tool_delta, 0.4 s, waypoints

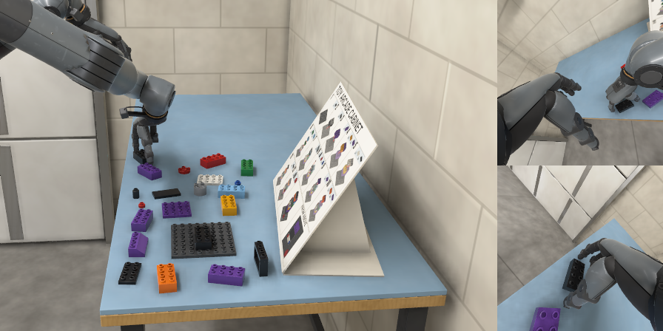R -268 594 1477, 0 100 0, -41 0 91, 57, tips 17 -4 124, 28 96 125, 6 44 75, -13 40 67. L -360 369 1513, 0 100 0, -79 0 -61, 96, tips 17 13 122, 29 -106 123, 6 -107 125, -18 -107 121. Base. Camera 617, 1 39 92, 100 -2 0

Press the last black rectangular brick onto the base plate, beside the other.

R500500500500500500494t500505500i499495500m500500499r500500500 L500501499500500500500 B500500500
